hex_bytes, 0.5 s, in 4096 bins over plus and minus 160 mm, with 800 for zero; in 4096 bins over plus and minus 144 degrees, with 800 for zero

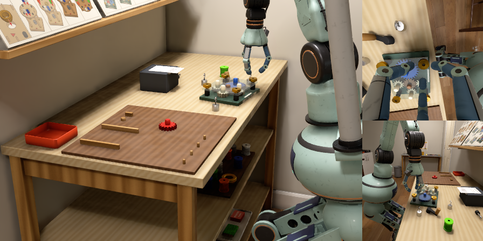R 252 463 1722, 0 100 0, 42 0 -91, 40, tips 0 -28 147, 25 14 147, -24 14 147. Base. Camera 554, 0 36 93, 100 1 0

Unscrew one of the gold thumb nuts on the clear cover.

81180F8AA7FF7FF809B6F800800800800800800800800800800800800
